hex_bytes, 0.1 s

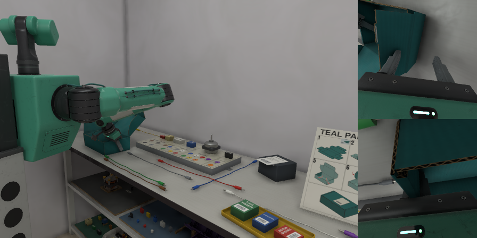R -329 453 1416, 33 89 32, -69 0 73, 9. L -550 374 1625, 40 81 -42, -56 58 59, 70. Base. Camera 1254, 0 19 98, 100 -1 0

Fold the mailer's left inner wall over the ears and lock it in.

800800800800800800EF77FB7958757D88077FD4B1800800800
